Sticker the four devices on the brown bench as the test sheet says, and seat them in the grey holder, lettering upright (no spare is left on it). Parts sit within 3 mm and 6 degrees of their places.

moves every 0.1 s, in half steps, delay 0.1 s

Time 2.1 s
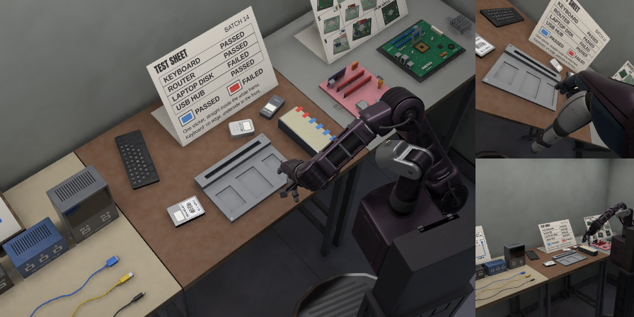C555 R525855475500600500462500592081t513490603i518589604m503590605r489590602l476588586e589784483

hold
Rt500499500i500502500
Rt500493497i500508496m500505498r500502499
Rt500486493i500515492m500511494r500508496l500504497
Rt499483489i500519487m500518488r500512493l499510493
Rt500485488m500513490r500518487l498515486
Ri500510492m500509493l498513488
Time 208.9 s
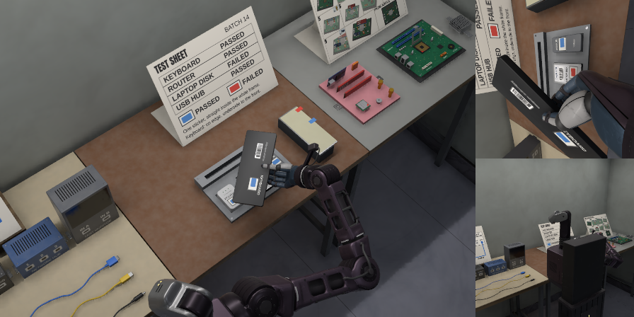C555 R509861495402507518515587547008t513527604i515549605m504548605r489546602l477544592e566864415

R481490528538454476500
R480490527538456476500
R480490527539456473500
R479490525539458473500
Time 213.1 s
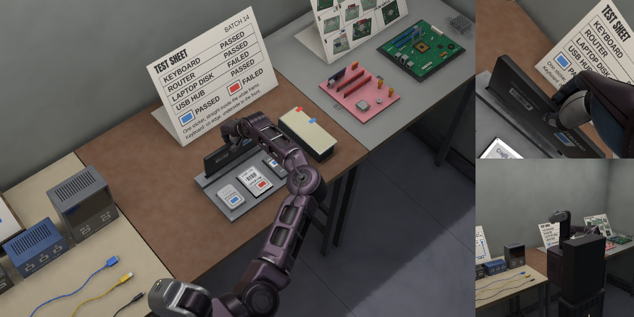C555 R484879527502600502429500571009t512527605i516548606m503548605r489546602l475544592e532823454

hold
hold
hold
R499500496
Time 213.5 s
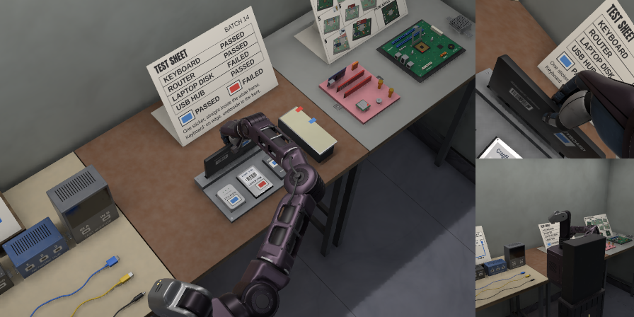C555 R484879527501600502429500570009t512527604i516548606m503548605r489546602l475544592e532823454

R499504496
R499508496
R501510497501500502500e498498501
R501510497e498498501
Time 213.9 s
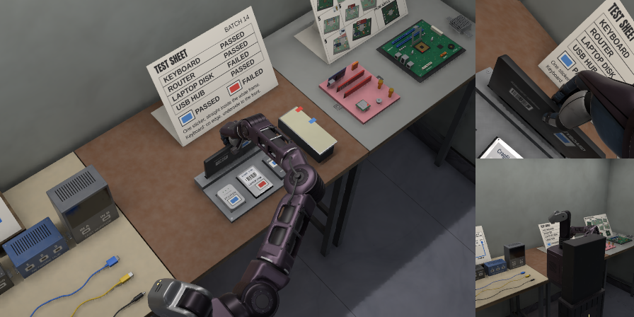C555 R484881527501600502429500570009t512527604i516548606m503548605r489546602l475544592e532823454

R503508497499500503500e498500501
R502508495
R499508498497500499500
R496508501497500497500
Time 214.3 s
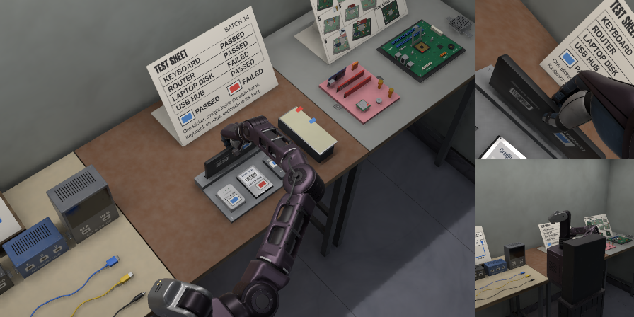C555 R485883527500600501429500570009t512527604i516548606m503548605r489546602l475544592e532823454

R494508502497500497500
R496508501497500499500
R499510498
R501510497t501520493m500498499l499499500e491498505
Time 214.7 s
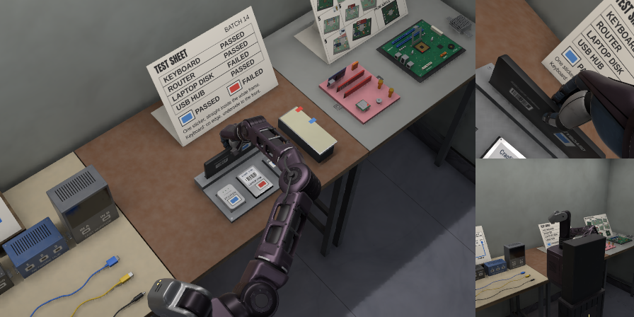C555 R484885528501600498429502570009t512527604i516548606m503548605r489546602l475544592e529824455

R501508496
hold
R499498496
hold
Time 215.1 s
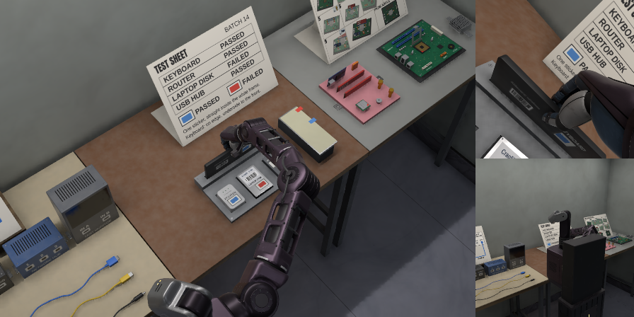C555 R484887528501600499429502570009t512527605i516548606m503548605r489546602l474544592e529823456

hold
Rt500510497i501492497m500499499r500499500
Rt500499500i500499500m500499500r500499500
Rt500498500i500502500m500502500r500502500l500502500
Rt500496500i499504500m500505500r500504500l500503500
Rt500492499i499511499m500511500r500512500l500511500
Rt500480499i500524499m500518500r500521500l501522500
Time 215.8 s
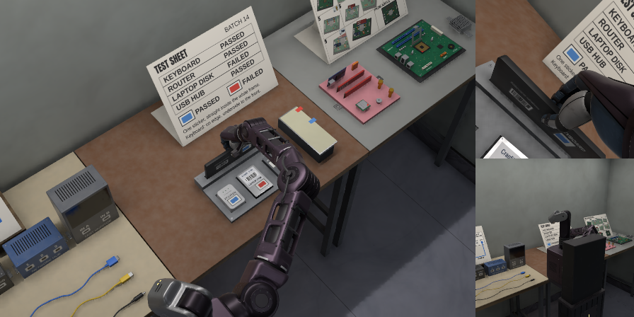C555 R484887528501600499429502570015t513523605i516551606m503551605r489549602l474546592e529823456

Ri501522500m500521500r500519500l501524501
Rt500488500i502514500m501516500l502522499
Rr500509499l502509499
Rl502505499
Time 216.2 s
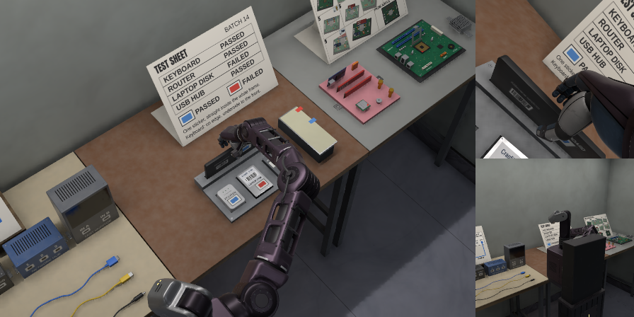C555 R484887528501600499429502570055t513505604i517573605m503572605r489569603l475573592e529823456

hold
hold
R499496498
hold
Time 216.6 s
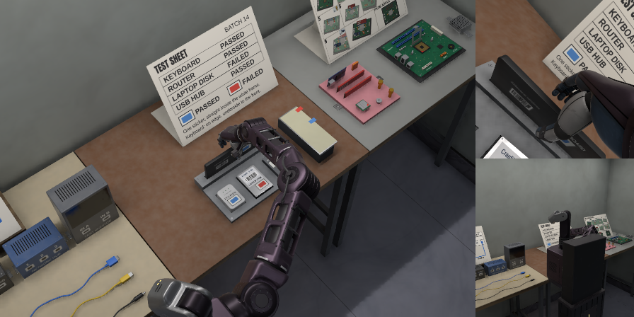C555 R484887528501600499429502570056t513505604i517573605m503574605r489574602l477574592e529823456

R499484498
R499466496
R502444493
R509428484
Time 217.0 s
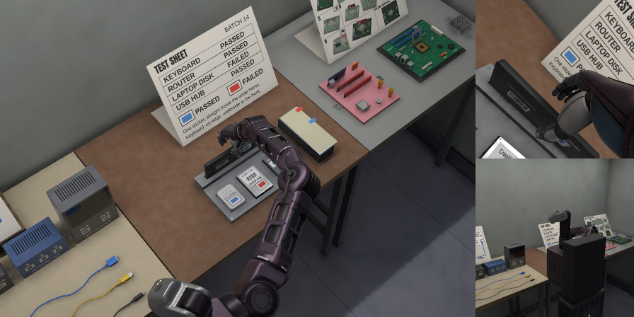C555 R484881528501600499429502570056t513505604i517573605m503574605r489574602l477574592e529821455

R523428470
R536440453
R546454440
R549462435
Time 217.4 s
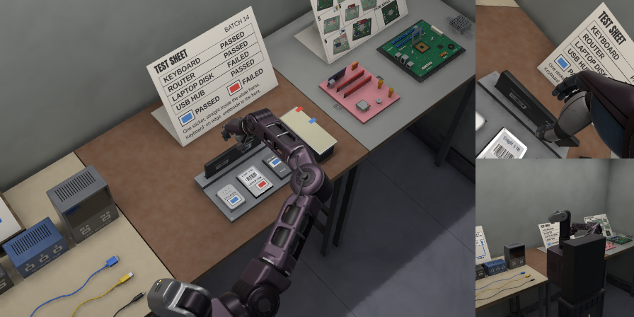C555 R490870520501600499429502570056t513505604i517573605m503574605r489574602l477574592e540817448

R546466440
R538474448
R527482463
hold
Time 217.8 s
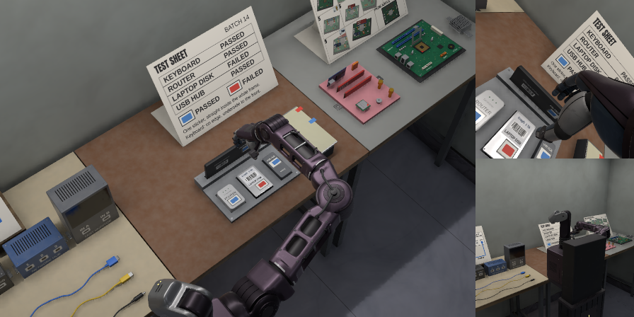C555 R498864510501600499429501570056t513505604i517573605m503574605r489574602l477574592e552823441

R504498492
hold
hold
hold
hold
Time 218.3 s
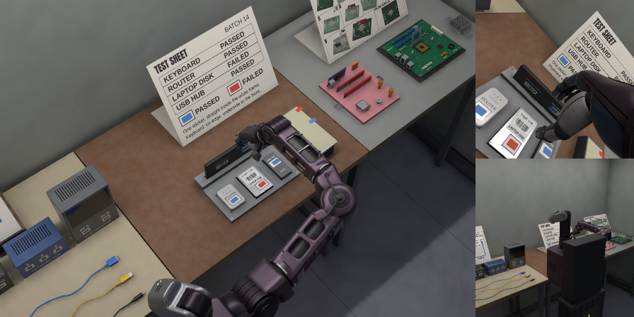C555 R498864510501600499429502570056t513505604i517573605m503574605r489574602l477574592e552824441

hold
R497500499
hold
hold
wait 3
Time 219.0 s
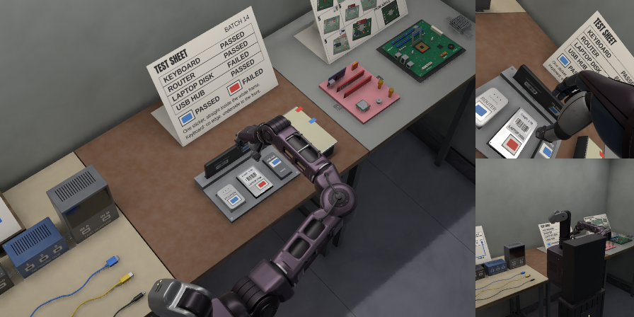C555 R498864510501600499429502570056t513505604i517573605m503574605r489574602l477574592e552824441

hold
hold
hold
hold
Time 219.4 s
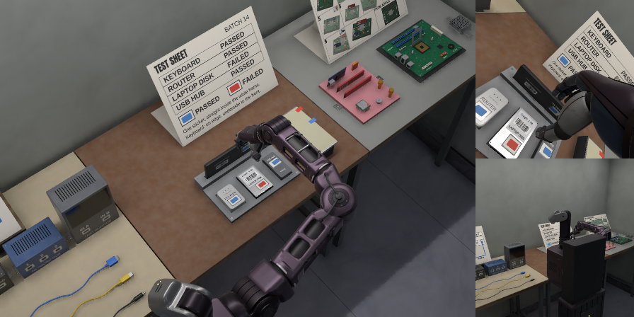C555 R498864510501600499429502570056t513505604i517573605m503574605r489574602l477574592e552824441

done
